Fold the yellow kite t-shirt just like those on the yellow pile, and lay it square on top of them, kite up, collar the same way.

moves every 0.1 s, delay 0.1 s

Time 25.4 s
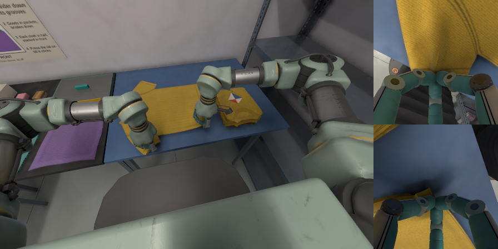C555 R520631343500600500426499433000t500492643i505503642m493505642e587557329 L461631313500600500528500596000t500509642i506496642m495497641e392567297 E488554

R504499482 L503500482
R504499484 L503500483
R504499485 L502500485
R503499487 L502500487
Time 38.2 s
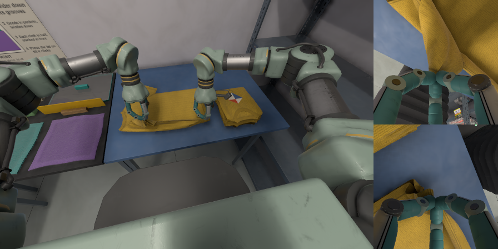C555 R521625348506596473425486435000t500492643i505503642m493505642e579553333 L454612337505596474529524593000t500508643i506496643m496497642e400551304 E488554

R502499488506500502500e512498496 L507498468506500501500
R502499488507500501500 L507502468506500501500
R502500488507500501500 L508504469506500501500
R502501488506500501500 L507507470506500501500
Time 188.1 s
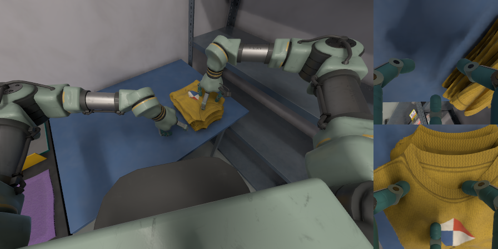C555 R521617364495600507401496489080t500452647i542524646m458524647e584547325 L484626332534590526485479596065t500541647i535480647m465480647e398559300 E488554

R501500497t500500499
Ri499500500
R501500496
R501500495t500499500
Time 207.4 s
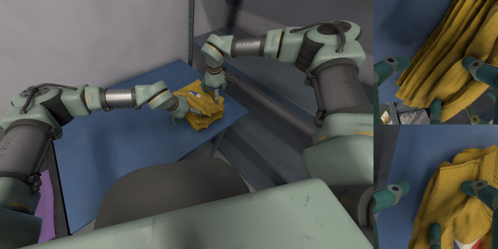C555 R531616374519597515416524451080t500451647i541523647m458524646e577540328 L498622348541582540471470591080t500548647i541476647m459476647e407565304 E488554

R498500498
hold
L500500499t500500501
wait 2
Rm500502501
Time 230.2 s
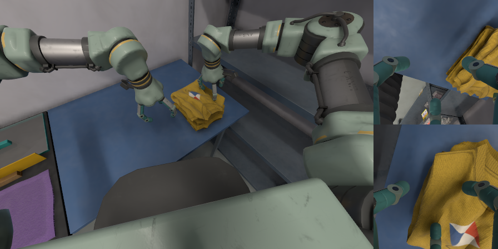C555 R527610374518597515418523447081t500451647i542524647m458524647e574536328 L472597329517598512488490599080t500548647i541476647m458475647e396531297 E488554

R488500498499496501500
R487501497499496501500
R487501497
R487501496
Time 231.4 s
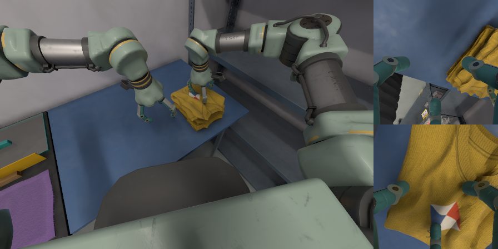C555 R516612371516598514421521442081t500451647i542524647m458524647e566538330 L472597329517598512488490599080t500548647i541476647m458475647e396531297 E488554

R487499491
R487499490
R488498491
R488498490
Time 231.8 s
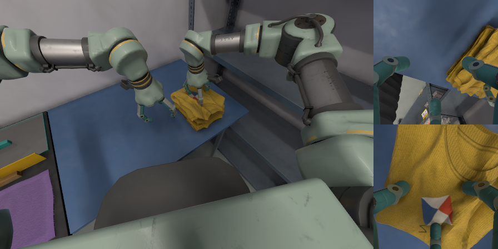C555 R511612369516598514421521442081t500451647i542524647m458524647e564538331 L472597329517598512488490599080t500548647i541476647m458475647e396531297 E488554

R488498490
R488498490
R488499490
R488499491
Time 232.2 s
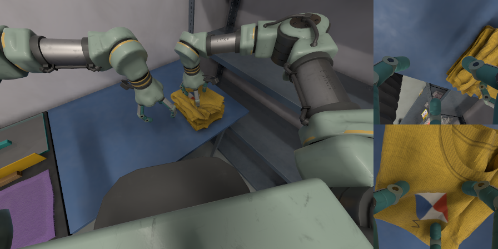C555 R507612366516598514421521442081t500451647i542524647m458524647e561538331 L472597329517598512488490599080t500548647i541476647m458475647e396531297 E488554

R489498491
R489497491
R490495491
R490494491
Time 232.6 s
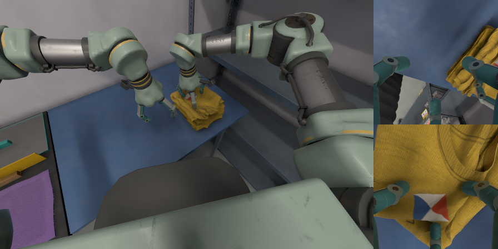C555 R503612363516598514421521442081t500451647i541524647m458524647e559538331 L472597329517598512488490599080t500548647i541476647m458475647e396531297 E488554

R492492492
R493490493
R495489495
R496489496
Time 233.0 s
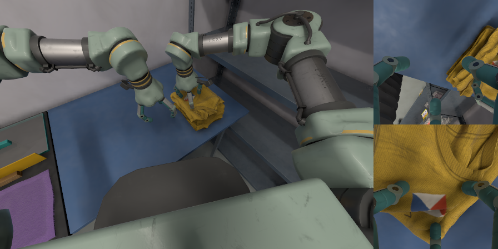C555 R501610361516598514421521443081t500451647i541524647m458524647e557537331 L472597329517598512488490599080t500548647i541476647m458475647e396531297 E488554

R499489498
R500489499
R501488500
R502488500
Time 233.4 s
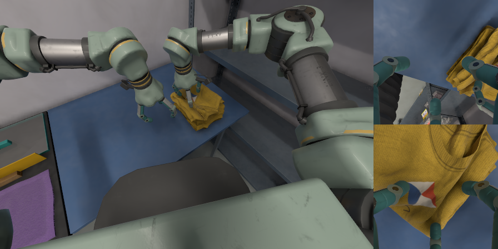C555 R500607360516598514421521442081t500451647i541524647m458524647e556535331 L472597329517598512488490599080t500548647i541476647m458475647e396531297 E488554

R502486500500501500500
R502484500499503501500
R503481501499505502500
R504478502500506503500
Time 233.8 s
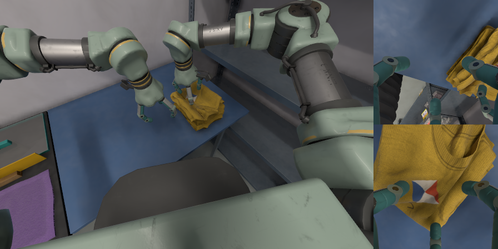C555 R500604361516598514421521443081t500451647i541524647m458524647e556532331 L472597329517598512488490599080t500548647i541476647m458475647e396531297 E488554

R506476505500507504500
R508475507500507504500
R512476511499507505500
R515477514500507505500
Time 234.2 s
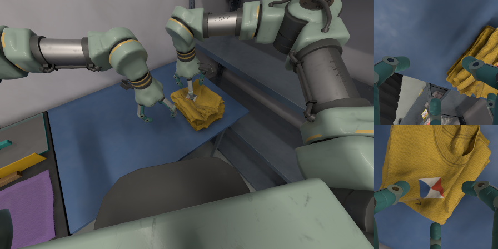C555 R501597362513598512416518448081t500451647i541524647m458524647e559529330 L472597329517598512488490599080t500548647i541476647m458475647e396531297 E488554

R517479517499508505500
R518482518500508504500
R519484520500507504500
R519487519500506503500
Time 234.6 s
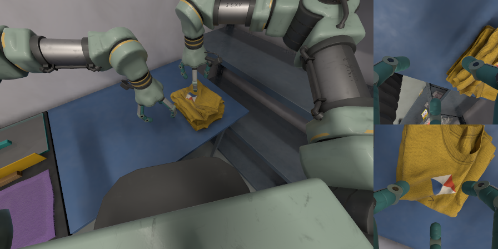C555 R506590367508599511411512456081t500451647i541524647m458524647e564527328 L472597329517598512488490599080t500548647i541476647m458475647e396531297 E488554

R519489518500505503500
R517492516500505503500
R513494513
R509496509500503501500
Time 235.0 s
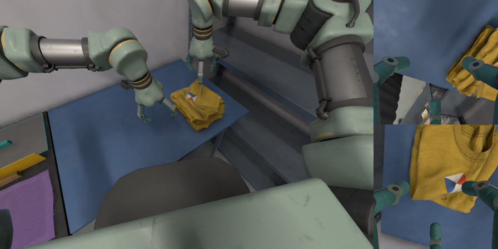C555 R512587374506599510408509462081t500451647i541524647m458524647e567526327 L472597329517598512488490599080t500548647i541476647m458475647e396531297 E488554

hold
R502498501500501500500
hold
hold
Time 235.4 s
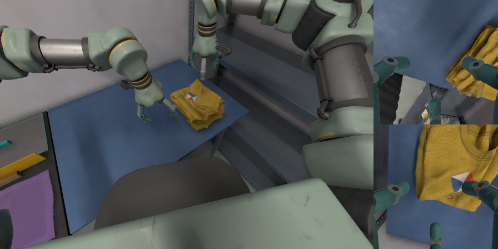C555 R514586376505599510407508464081t500451647i541524647m458524647e568526327 L472597329517598512488490599080t500548647i541476647m458475647e396531297 E488554

R500500501500493500500 L500499501500499500500i499500500m500501500
R501501503500487500500t500505499i493496499m507496499 L500499504500498500500t500495499i493504499m506504499
R501503505499481500500t500503500i497498500m503499500 L500499508499497501500t500497500i497502500m503502500
R501503506499479500500t500506499i493496499m507496499 L501499511499496501500t500493499i492505499m508505499
R501504507499477500500t500515497i483490496m517491496 L501499513499496501500t500485497i483510495m518510496
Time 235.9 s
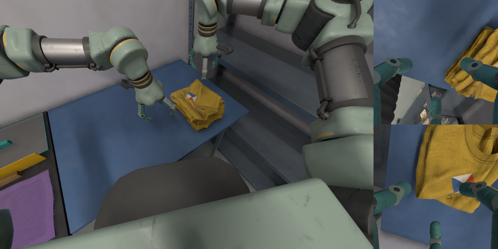C555 R515586377504599510411508454073t500455646i538522646m462522646e568527327 L472597330517598512486490598072t500545646i537478646m462478646e397531297 E488554

R501504508499477500500t500502500i499500500m501500500 L501499515499495500500t500499500i499501500m501500500
R501505509499477500500t500505500i495497500m506497500 L501499516499494501500t500496500i496502500m504502500
R500506510499476500500t500498501i505503502m496502502 L502499518498493501500t500502502i505497502m495497502
R500507511499476500500t500500501i502501501 L502499520498493501500m498499501
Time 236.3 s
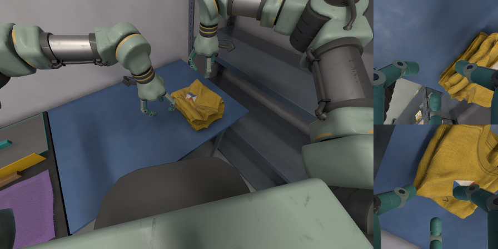C555 R515588380501600509426507434057t500462646i531518645m469518646e567528328 L472597335515598512481491598057t500538646i530483645m469482645e399532299 E488554

R500507511499476500500i501500501m499500501 L502499522498492501500t500499501i501499501m499500501
R500508511499476501500t500503500i495497499m505497499 L503500523498492501500t500497499i496503499m504503499
R499508511499475501500t500502500i499499500m501500500 L503500524498492501500t500499500i500500501m500501500
R499509511499475501500 L504501525498492501500i501500500m500500501
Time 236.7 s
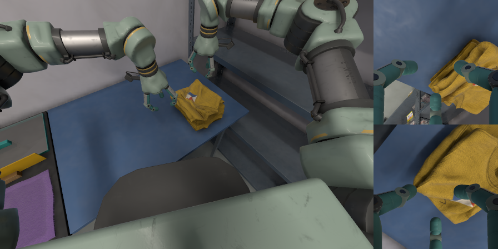C555 R515591384499600507446505416056t500463647i531518646m470518646e565530329 L473597342513599510473493596056t500536647i531482646m469482646e404532301 E488554

R498509511500475500500 L505501526499491501500m499499501
R498510511500475500500 L506501527499491501500
R497511511500475500500m499500500 L507501528499491501500
R496512510499475500500 L508502529498491501500
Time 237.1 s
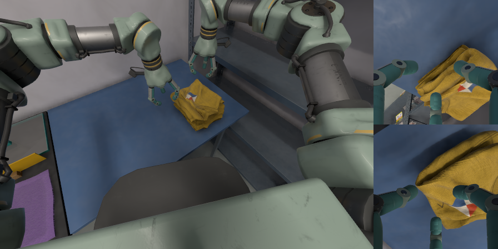C555 R514594388496600505471504404055t500464647i531517646m470518647e562532330 L474598351511599509464495593056t500536647i531482646m469482647e411532304 E488554

R496513509499475500500 L509502529498491501500
R495513507499475500500 L509503529498491501500
R495513507499475500500 L509504527498491501500
R495513505499476500500 L509506525498491501500
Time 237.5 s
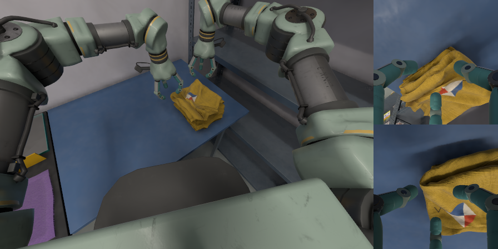C555 R514598391495600503495503400056t500464647i531517646m469518647e556536331 L477599359509599508456497590056t500537647i531482646m469482647e421534307 E488554

R495513504499476500500 L509508522498492501500
R495512502500476500500 L508509519499492501500
R496512501500476500500 L507511515499493501500
R497512499500477500500 L506512511499493500500
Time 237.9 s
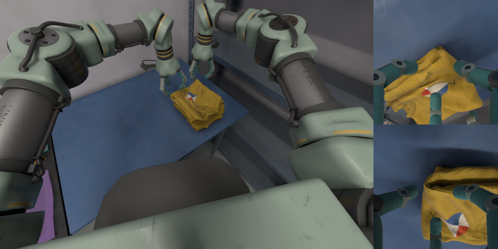C555 R512603394495600500525501403056t500464647i531517646m469518647e550539332 L480602368507600506447499585056t500537647i531482646m469482647e432537310 E488554

R498511498499478500500 L505513508499494500500
R498510497499478500500 L503512505
R498509497499479500500 L503512502
R499507497500485500500 L501511500
